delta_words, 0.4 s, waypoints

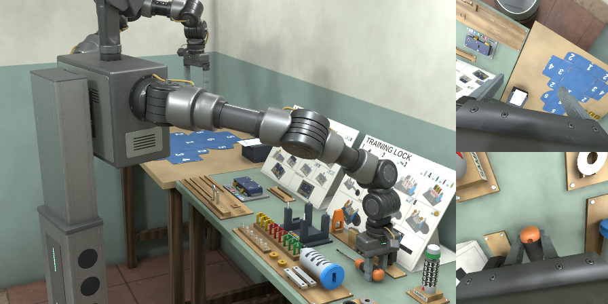R 392 797 1362, 0 100 1, -91 0 -41, 32. L -122 451 2215, 0 100 0, -62 0 78, 110. Base. Camera 1609, 0 31 95, 100 0 0

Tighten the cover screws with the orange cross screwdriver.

R right 0 tipaway 0 open 14 L right 0 B500500500
